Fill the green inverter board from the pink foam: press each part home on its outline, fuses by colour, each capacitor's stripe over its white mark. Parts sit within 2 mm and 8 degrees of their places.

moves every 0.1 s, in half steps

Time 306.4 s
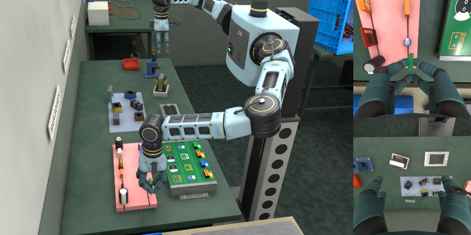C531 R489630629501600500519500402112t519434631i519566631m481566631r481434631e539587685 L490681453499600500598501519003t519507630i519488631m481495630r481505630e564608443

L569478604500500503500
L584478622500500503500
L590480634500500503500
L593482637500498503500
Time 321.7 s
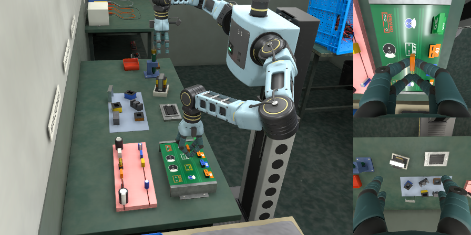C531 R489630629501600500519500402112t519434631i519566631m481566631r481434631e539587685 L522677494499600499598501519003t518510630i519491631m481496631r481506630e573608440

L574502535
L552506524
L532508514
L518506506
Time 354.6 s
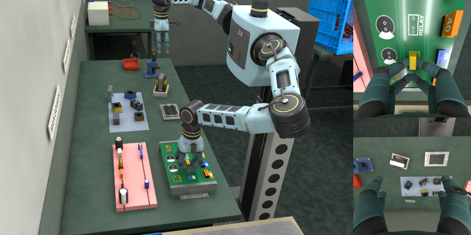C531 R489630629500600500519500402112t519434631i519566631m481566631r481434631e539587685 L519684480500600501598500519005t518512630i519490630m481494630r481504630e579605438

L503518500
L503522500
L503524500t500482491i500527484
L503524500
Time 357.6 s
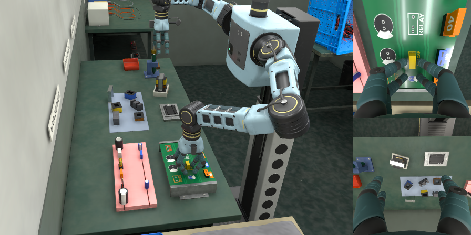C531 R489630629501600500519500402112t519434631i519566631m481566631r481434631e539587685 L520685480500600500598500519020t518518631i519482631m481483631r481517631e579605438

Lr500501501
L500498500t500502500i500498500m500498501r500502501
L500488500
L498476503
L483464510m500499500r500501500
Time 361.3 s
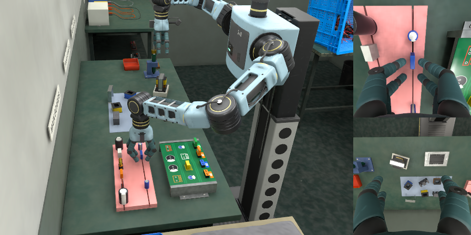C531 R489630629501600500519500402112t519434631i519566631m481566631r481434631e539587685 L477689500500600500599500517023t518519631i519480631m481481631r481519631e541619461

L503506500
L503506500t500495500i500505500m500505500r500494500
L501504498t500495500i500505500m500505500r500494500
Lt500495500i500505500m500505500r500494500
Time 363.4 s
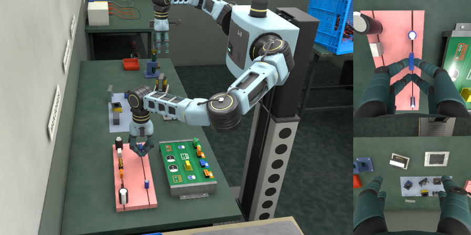C531 R489631629501600500519500402112t519434631i519566631m481566631r481434631e539587685 L477683500500600500599500517003t519508631i519490631m481494630r481504630e541617459

L556476485
L585472476500500503500
L615470466
L637470460
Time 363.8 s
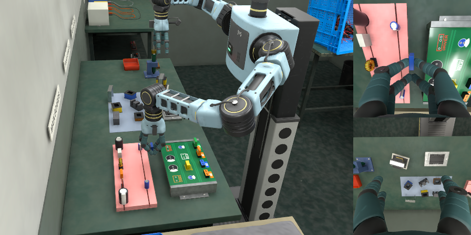C531 R489631629501600500519500402112t519434631i519566631m481566631r481434631e539587685 L490679496498600500599502517003t519508631i519490631m481494630r481504630e551614450

L649474457
L654478458500500500500
L645486459
L634494465
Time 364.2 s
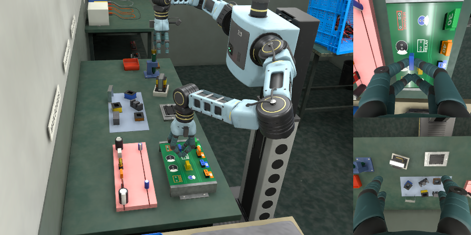C531 R489630629501600500519500402112t519434631i519566631m481566631r481434631e539587685 L515675489497600500598503517003t519508631i519490631m481494630r481504630e574606439

L612504471
L587514477
L556520485
L532520491
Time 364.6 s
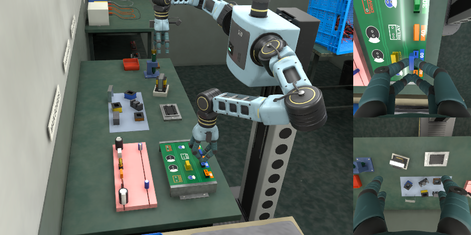C531 R489630629501600500519500402112t519434631i519566631m481566631r481434631e539587685 L532676484497600500599503517003t519508631i519490631m481494630r481504630e588598437

L515514496i501530482
Li501530482
Li501530482
Li501530482
Li501530482
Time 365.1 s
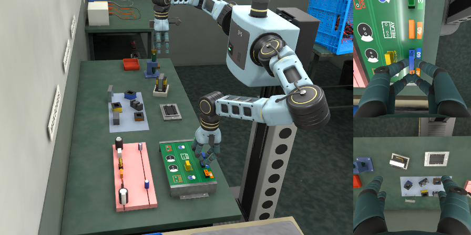C531 R489630629500600500519500402112t519434631i519566631m481566631r481434631e539587685 L533678484498600500599502517003t519508631i519490631m481494630r481504630e589598437

Li502530482
Li502530482
Lt499481490i502530482
Li502530482
Li502530482
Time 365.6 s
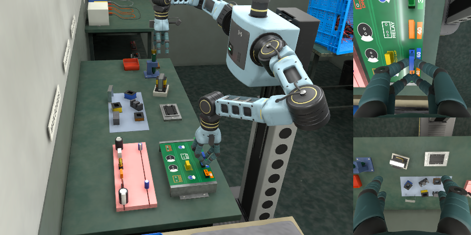C531 R489630629501600500519500402112t519434631i519566631m481566631r481434631e539587685 L533678484498600500599502517003t518508631i519490631m481494630r481504630e589598437

Li502530482
Li502530482
Li502530482
Li502530482
L502500501500498503500i502530482
L502502501i502530482
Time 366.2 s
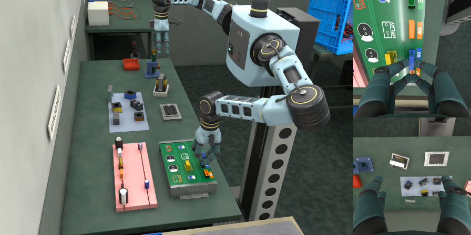C531 R489630629501600500519500402112t519434631i519566631m481566631r481434631e539587685 L533678484498600500598502517003t518508631i519490631m481494630r481504630e589598437

L502504501i502530482
L502506501i502530482
L502508501i502530482
L502510501i502530482
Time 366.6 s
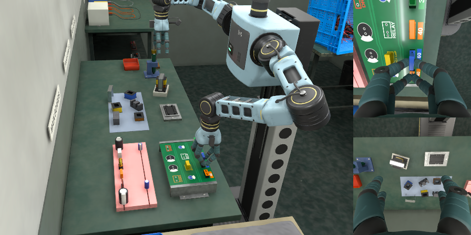C531 R489630629501600500519500402112t519434631i519566631m481566631r481434631e539587685 L533679484497600500598503518003t518508631i519490631m481494630r481504630e589598437

L503510500i502530482
L503508500i501530482
L503508500i501530482
Li501530482
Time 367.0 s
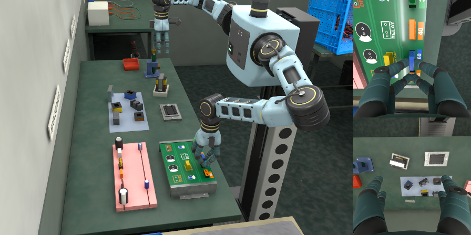C531 R489630629500600500519500402112t519434631i519566631m481566631r481434631e539587685 L533680484497600500598503518003t518508631i519490631m481494630r481504630e589598437

L503506500i501530482
Li501530482
Li501530482
Li501530482
Li501530482
L503506500i501530482
L503510500i501530482
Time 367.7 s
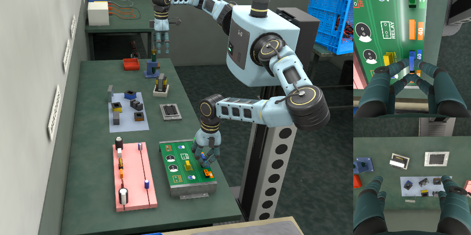C531 R489630629500600500519500402112t519434631i519566631m481566631r481434631e539587685 L533681484496600500598503518003t518508631i519490631m481494630r481504630e589598437

L504516498i501530482
L504520498i501530482
L504522498i501530482
L502522497i501529482
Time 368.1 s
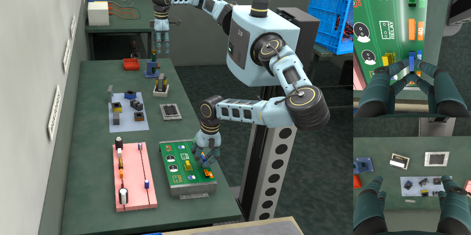C531 R489630629500600500519500402112t519434631i519566631m481566631r481434631e539587685 L533682484496600501598504518002t518508630i519490631m481494630r481504630e589599437

L502524497
hold
L502514497
L502508497
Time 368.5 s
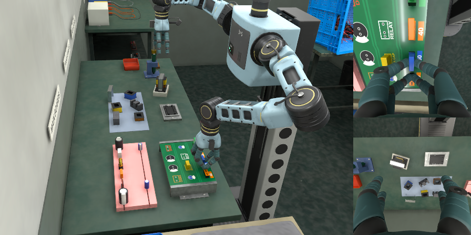C531 R489630629500600500519500402112t519434631i519566631m481566631r481434631e539587685 L533683484496600501598504518002t518508630i519490630m481494630r481504630e589599437

L501502498
L501502498
L501502498
hold
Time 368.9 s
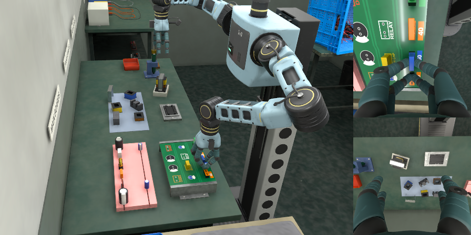C531 R489630629501600500519500402112t519434631i519566631m481566631r481434631e539587685 L533683484497600501598503518003t518508630i519490630m481494630r481504630e589599437

hold
L501498498
L501496498
L501496498
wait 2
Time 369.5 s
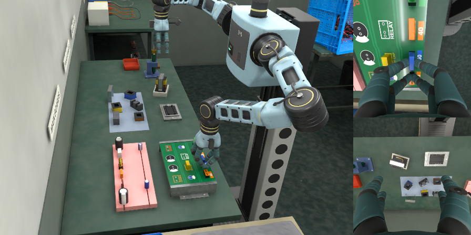C531 R489630629501600500519500402112t519434631i519566631m481566631r481434631e539587685 L533682484497600500598503518003t518509631i519490630m481494630r481504630e589599437

Lt500490495i500516493m500514493r500486492
Lt499500500i500500499m500501500r500501500
Lt500502500i500498500m500498500r500502500
Lt500504500i500496500m500496500r500504500
Lt500506500i500493500m500492500r500509500
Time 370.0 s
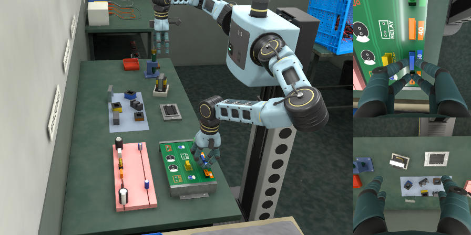C531 R489630629500600500519500402112t519434631i519566631m481566631r481434631e539587685 L533682484497600500598503518010t518512631i519487630m481491631r481508631e589599437

Lt501507500
Lt501504500i500498500m500494500r500507500
Lr500504500
Lt500499500m500498500
hold
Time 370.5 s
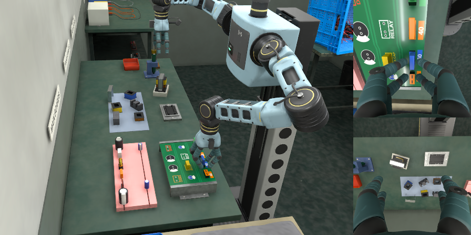C531 R489630629501600500519500402112t519434631i519566631m481566631r481434631e539587685 L533682484497600500598503518017t519517631i519483630m481484631r481516631e589599437

hold
L502486501t500506500i500494500m500493500r500507500
L499472502t500507500
L483454510
L459446522
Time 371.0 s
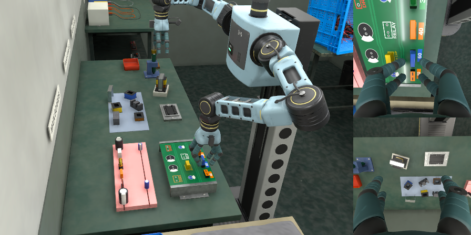C531 R489630629500600500519500402112t519434631i519566631m481566631r481434631e539587685 L532678484497600500598503518028t519523631i519478631m481478631r481522631e589598437

L421452539501500498500
L390466550
L369482562500498497500e359560535
L364494566
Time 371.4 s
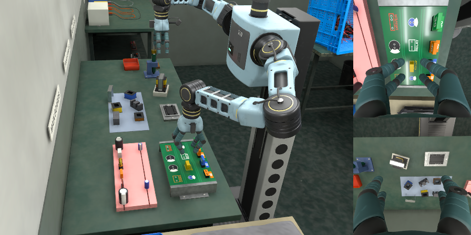C531 R489630629500600500519500402112t519434631i519566631m481566631r481434631e539587685 L515671492498600501598502518030t519523631i519477631m481477631r481523631e571607440

L363506567
L365514567
L375520561
L388524553499500502500
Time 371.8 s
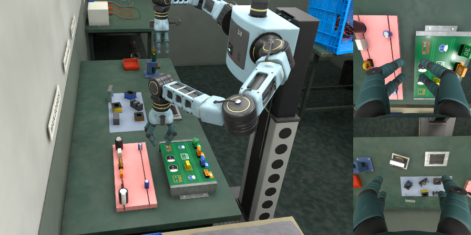C531 R489630629500600500519500402112t519434631i519566631m481566631r481434631e539587685 L491673504500600500598500519030t519523631i519477631m481477631r481523631e548614453

L408524543
L426522535500500503500
L450520523500500503500
L472516511
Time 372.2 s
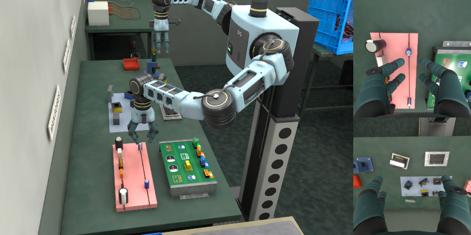C531 R489631629500600500519500402112t519434631i519566631m481566631r481434631e539587685 L476677511500600500598500519030t519523631i519477631m481477631r481523631e537616464

L488512503
hold
hold
hold
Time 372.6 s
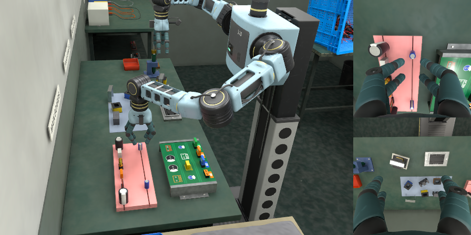C531 R489630629501600500519500402112t519434631i519566631m481566631r481434631e539587685 L475679512499600500598501519030t519523631i519477631m481477631r481523631e536617466

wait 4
L503504500
L503512500
L503524500
L503532500501500498500
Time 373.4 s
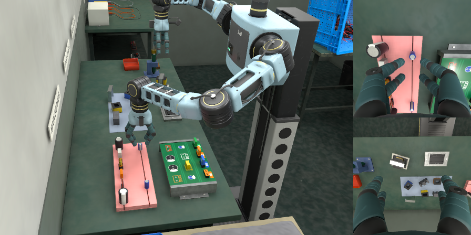C531 R489630629501600500519500402112t519434631i519566631m481566631r481434631e539587685 L475681512499600500598501519030t519523631i519477631m481477631r481523631e536617466

L503538500
L503538500
L503530500
L503522500
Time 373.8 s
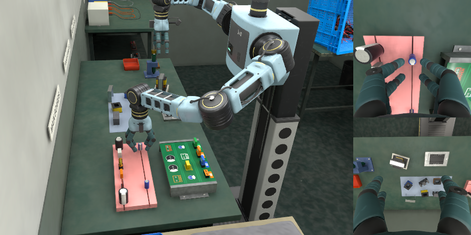C531 R489631629501600500519500402112t519434631i519566631m481566631r481434631e539587685 L475687512500600500598500519030t519523631i519477631m481477631r481523631e536620467

L503512500
hold
hold
hold
L501504498t500495500i500504500m500504500r500495500
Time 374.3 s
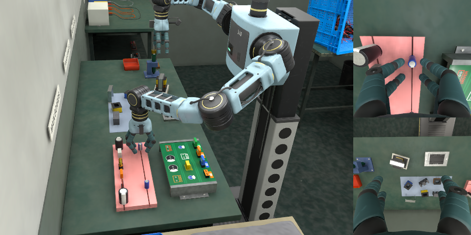C531 R489631629501600500519500402112t519434631i519566631m481566631r481434631e539587685 L475689512500600500598500519030t519523631i519477631m481477631r481523631e536620468

L501506498
L503506500t500495500m500504500
L503504500t500495500i500504500m500504500r500495500
Lt500495500m500504500r500495500
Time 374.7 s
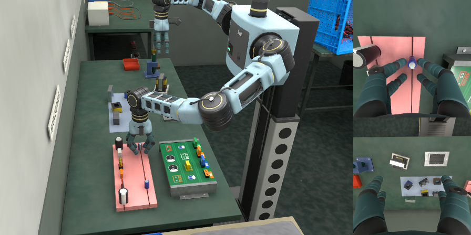C531 R489631629501600500519500402112t519434631i519566631m481566631r481434631e539587685 L475690512500600500598500519019t519517631i519482630m481482631r481517631e536621468

Lt500495500i500504500m500504500
Lt500495500m500504500r500495500
Lt500499500i500504500m500504500r500495500
Li500499500m500504500
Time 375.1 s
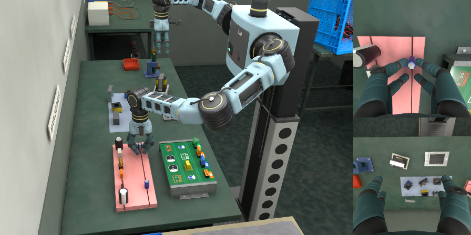C531 R489630629500600500519500402112t519434631i519566631m481566631r481434631e539587685 L475690512500600500598500519014t519514632i519484631m481487631r481512631e536621468

Lt500501499m500504500r500495500
Lm500504500r500495500
Lm500504500
L501496498m500499500r500495500
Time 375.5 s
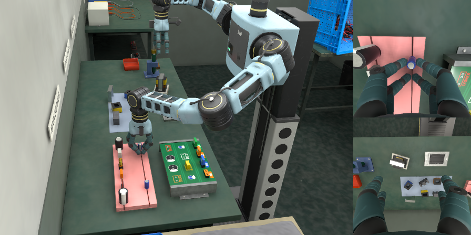C531 R489631629501600500519500402112t519434631i519566631m481566631r481434631e539587685 L475690512500600500598500519016t519515631i519483631m481491631r481507631e536621468

L501492498t500493498i500511497m500509496r500491496
L501482498t500486495i500522491m500519490r500481489
L503474500t500481491i500529485m500527483r500475482
L503472500r500476483
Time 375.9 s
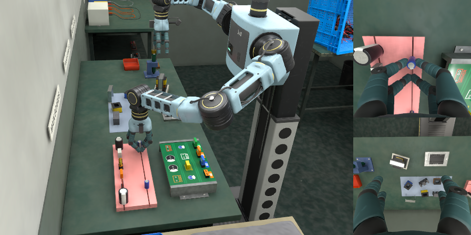C531 R489631629501600500519500402112t519434631i519566631m481566631r481434631e539587685 L475687512500600500598500519010t519512630i519486630m481493629r481503629e536620467

L503476500t500482491m500526484
L503484500i500527485
hold
hold
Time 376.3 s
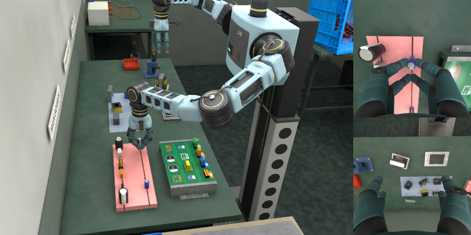C531 R489631629501600500519500402112t519434631i519566631m481566631r481434631e539587685 L475685512500600500598500519010t519512630i519486630m481493629r481503629e536619467

hold
L511492498499492502500
L523488500499482502500
L547484500499460502500
L570484500500438503500
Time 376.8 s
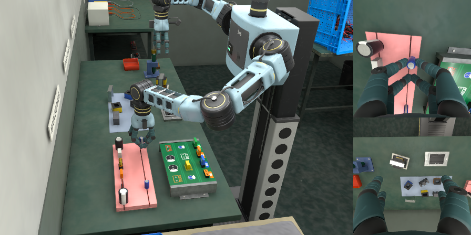C531 R489631629501600500519500402112t519434631i519566631m481566631r481434631e539587685 L478683512499600500596501529010t519512630i519486630m481493629r481503629e538619464

L593484502500418503500
L606486505498404503500
L614490508498398503500
L612494511498396503500
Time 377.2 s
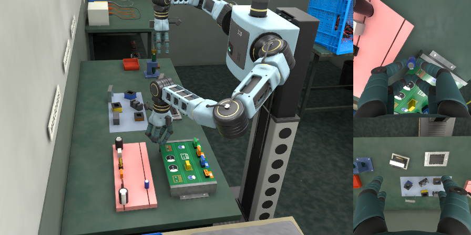C531 R489630629501600500519500402112t519434631i519566631m481566631r481434631e539587685 L495681513497600498567504574010t519512630i519486630m481493629r481503629e547620456

L604498511497400500500
L594500511497408500500
L578504509498422499500
L562506507498436499500
